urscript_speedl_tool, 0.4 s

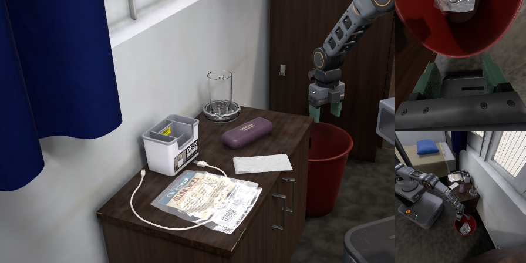R 357 717 1401, 0 100 0, 91 0 40, 68. Camera 1106, -3 47 88, 100 6 0

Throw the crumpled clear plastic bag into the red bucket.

speedl(in_tool([-0.002, 0.000, 0.000, 0.00, -0.01, 0.00]), a=5)
rq_move(63)
